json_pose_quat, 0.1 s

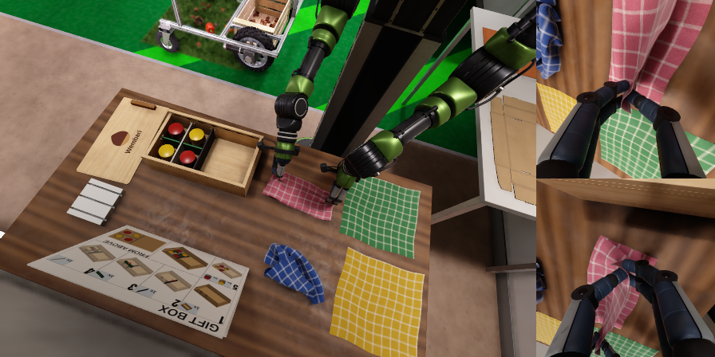R 403 -223 63, 21 0 -98, -93 -30 -20, 0, tips 0 -5 145, 12 4 146, -12 3 147. L 429 -23 63, 41 -3 -91, -91 -4 -41, 0, tips 0 6 146, 12 -3 148, -12 -2 147. Base. Camera 777 -179 813, -41 -8 -91, -34 94 7
{"right": {"position": [0.403, -0.223, 0.063], "rotation": [0.060, -0.800, 0.590, -0.085], "gripper": 0.000, "thumb": [0.000, -0.005, 0.145], "index": [0.012, 0.004, 0.146], "middle": [-0.012, 0.003, 0.147]}, "left": {"position": [0.429, -0.023, 0.063], "rotation": [0.132, -0.704, 0.679, -0.163], "gripper": 0.000, "thumb": [0.000, 0.006, 0.146], "index": [0.012, -0.003, 0.148], "middle": [-0.012, -0.002, 0.147]}, "base": [0.000, 0.000, 0.000]}

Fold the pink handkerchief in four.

{"right": {"position": [0.391, -0.222, 0.052], "rotation": [0.065, -0.794, 0.597, -0.088], "thumb": [0.000, 0.010, 0.137], "index": [0.012, -0.008, 0.141], "middle": [-0.012, -0.009, 0.140]}, "left": {"position": [0.419, -0.023, 0.052], "rotation": [0.134, -0.694, 0.688, -0.162], "thumb": [0.000, -0.011, 0.138], "index": [0.012, 0.011, 0.141], "middle": [-0.012, 0.011, 0.141]}}
